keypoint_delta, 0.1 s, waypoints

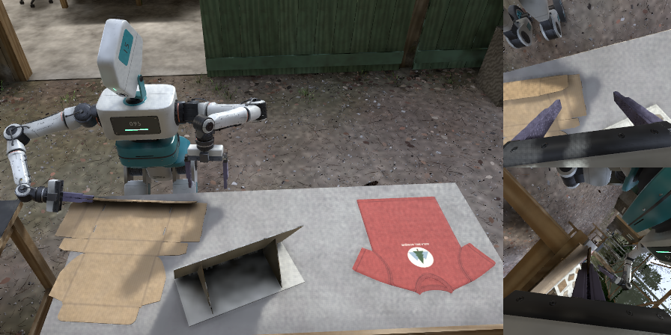R -701 1204 1172, 98 20 4, 13 -78 61, 3. L -196 1100 1140, -1 98 -21, 100 0 -6, 128. Base. Camera 2045, -1 66 75, 100 2 0

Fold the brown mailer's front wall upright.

R500507492499507508501494504 L500500499 B500500500
